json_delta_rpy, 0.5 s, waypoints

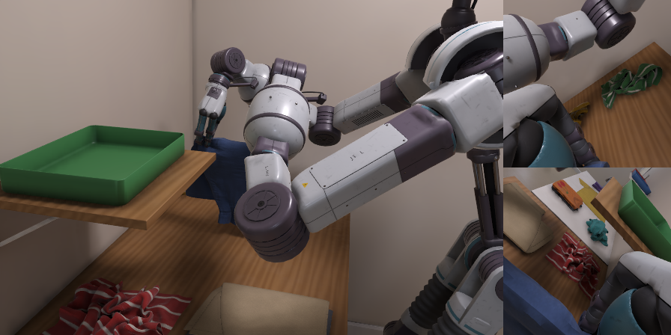R 701 -91 304, 23 0 -97, 1 100 0, 3, tips 22 35 153, 29 58 153, 7 60 154. L 489 -110 300, 15 3 -99, -19 98 0, 2, tips 20 -37 153, 29 -59 154, 6 -60 154. Base. Camera 296 1103 669, 20 -92 -33, -97 -23 4

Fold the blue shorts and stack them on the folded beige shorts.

{"right": {"position": {"x": -1.9, "y": -0.5, "z": 28.0}, "rotation": {"roll": 0.0, "pitch": -1.3, "yaw": -0.1}, "grip": 0.00, "thumb": {"thumb_x": 3.3, "thumb_y": 34.8, "thumb_z": -12.2}, "index": {"index_x": -0.7, "index_y": -19.3, "index_z": -9.1}, "middle": {"middle_x": -0.4, "middle_y": -9.7, "middle_z": -5.5}}, "left": {"position": {"x": -1.9, "y": -0.5, "z": 26.0}, "rotation": {"roll": 0.1, "pitch": 0.1, "yaw": 0.0}, "grip": 0.00, "thumb": {"thumb_x": 5.8, "thumb_y": -34.9, "thumb_z": -13.1}, "index": {"index_x": -0.8, "index_y": 20.9, "index_z": -10.0}, "middle": {"middle_x": 0.9, "middle_y": 11.0, "middle_z": -6.1}}, "base": {"forward": -0.6, "left": 0.0, "turn_left": 0.0}}
